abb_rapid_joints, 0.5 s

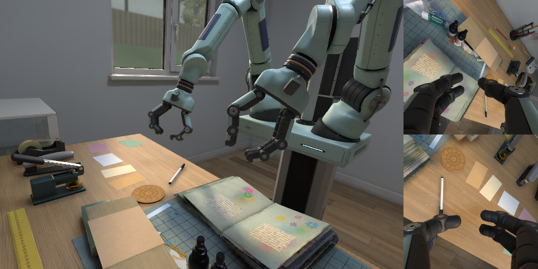R joints -39 40 -44 115 8 15 46, 636 -219 114, 38 -5 -92, 49 -84 25, 35, tips 0 -30 158, 15 28 160, -15 28 160. L joints -28 32 -34 101 19 34 97, 697 169 218, 42 -27 -87, 53 -71 47, 30, tips 0 27 177, 15 -26 178, -15 -25 178. Torso joints 453. Camera 1084 441 382, -66 -69 -30, -74 67 8
T_ROB_R: MoveAbsJ [-38.6,39.8,-44.3,114.7,7.6,15.1,46.0], vmax, fine, tool0;
T_ROB_R: g_MoveTo 35.2;
T_ROB_R: Set_thumb [0.0,-29.8,158.4];
T_ROB_R: Set_index [15.2,27.8,160.3];
T_ROB_R: Set_middle [-15.2,28.0,160.3];
T_ROB_L: MoveAbsJ [-28.5,31.6,-33.8,101.0,19.4,34.0,96.7], vmax, fine, tool0;
T_ROB_L: g_MoveTo 29.9;
T_ROB_L: Set_thumb [0.0,26.9,176.8];
T_ROB_L: Set_index [15.2,-25.7,178.2];
T_ROB_L: Set_middle [-15.2,-25.3,178.1];
Set_torso [453.4];

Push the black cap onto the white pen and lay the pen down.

Stop;
